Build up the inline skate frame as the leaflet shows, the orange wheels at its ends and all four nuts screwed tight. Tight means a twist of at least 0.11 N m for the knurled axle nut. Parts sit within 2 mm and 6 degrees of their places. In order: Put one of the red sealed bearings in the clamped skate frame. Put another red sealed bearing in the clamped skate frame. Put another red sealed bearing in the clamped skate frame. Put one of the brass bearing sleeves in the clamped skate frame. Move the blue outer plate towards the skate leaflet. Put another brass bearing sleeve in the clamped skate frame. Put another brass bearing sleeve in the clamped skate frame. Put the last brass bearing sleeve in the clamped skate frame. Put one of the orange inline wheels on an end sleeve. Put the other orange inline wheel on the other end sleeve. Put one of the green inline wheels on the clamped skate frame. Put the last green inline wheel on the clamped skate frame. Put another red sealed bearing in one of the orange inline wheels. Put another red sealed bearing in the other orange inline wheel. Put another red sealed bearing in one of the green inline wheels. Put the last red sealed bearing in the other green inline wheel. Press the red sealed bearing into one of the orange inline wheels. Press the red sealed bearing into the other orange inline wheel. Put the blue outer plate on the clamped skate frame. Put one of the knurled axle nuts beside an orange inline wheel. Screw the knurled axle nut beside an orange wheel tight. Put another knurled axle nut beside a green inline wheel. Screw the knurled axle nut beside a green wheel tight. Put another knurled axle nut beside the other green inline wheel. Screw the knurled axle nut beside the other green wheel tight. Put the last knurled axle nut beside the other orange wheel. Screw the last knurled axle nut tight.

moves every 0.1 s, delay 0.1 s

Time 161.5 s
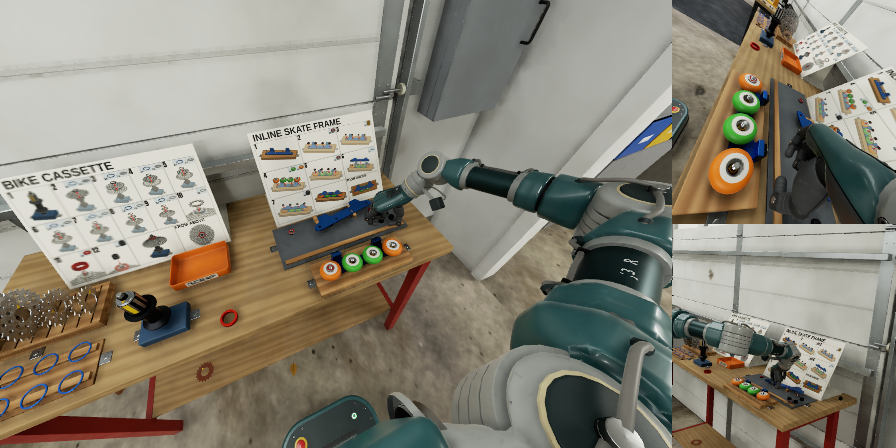C548 R541631366500600500400500498016t517525607i517569608m507543574r490541566l479539559e600559301 E477548

R533521528500493500500
R523521519500495500500
R514515511
R506508504501499499500
R502503500
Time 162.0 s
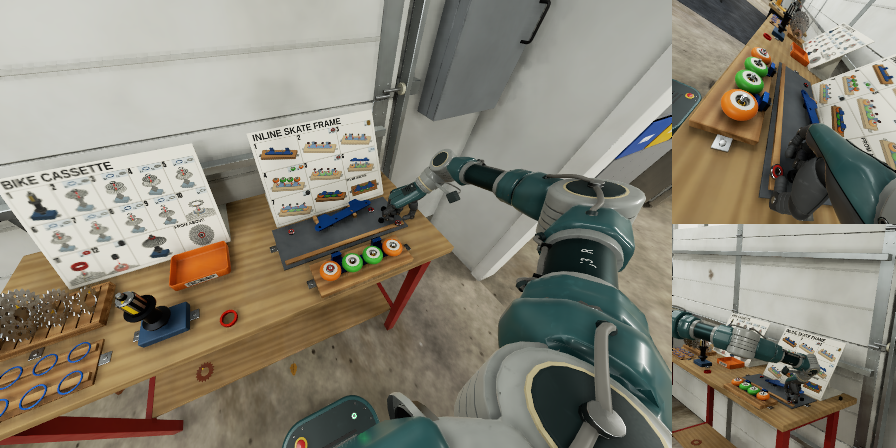C549 R552640375500600500400499490016t517525607i517569608m507543574r490541566l479539559e593564308 E477548

hold
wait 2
R499502499
R499504498
R500506498
R500506498
